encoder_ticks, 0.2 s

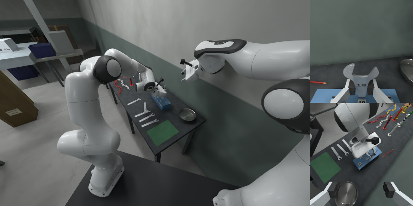R joints 26 13 -2 99 49 55 84, 644 9 365, 3 69 -72, 99 6 11, 80. L joints -17 30 33 112 118 31 28, 724 155 171, 62 -71 -34, -75 -66 0, 19. Camera -84 22 741, 71 20 -68, 27 -96 0
2347,2198,2031,3177,2601,2675,3006,80,1855,2387,2419,3321,3386,2397,2371,19

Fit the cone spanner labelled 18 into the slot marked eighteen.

2347,2198,2031,3177,2601,2675,3006,80,1855,2388,2419,3321,3388,2397,2368,0
